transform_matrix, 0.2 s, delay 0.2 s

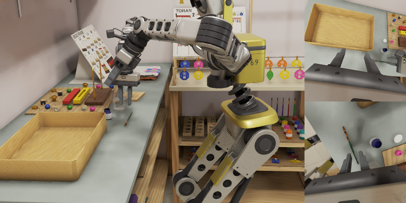R 400 -70 74, 5 1 -100, 93 -37 4, 23. L 458 170 235, 56 -20 -81, -34 -94 0, 58. Base. Camera 506 1539 591, -13 -94 -31, -99 14 -4
right matrix: 0.369 0.928 0.045 0.400 0.929 -0.370 0.007 -0.070 0.024 0.039 -0.999 0.074; gripper: 0.023
left matrix: 0.759 -0.337 0.556 0.458 -0.271 -0.942 -0.200 0.170 0.591 0.001 -0.807 0.235; gripper: 0.058
base: 0.000 0.000 0.000

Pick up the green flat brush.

right matrix: 0.276 0.961 0.003 0.396 0.961 -0.276 0.002 -0.052 0.003 0.002 -1.000 0.062
left matrix: 0.764 -0.336 0.551 0.458 -0.271 -0.942 -0.198 0.170 0.585 0.002 -0.811 0.236
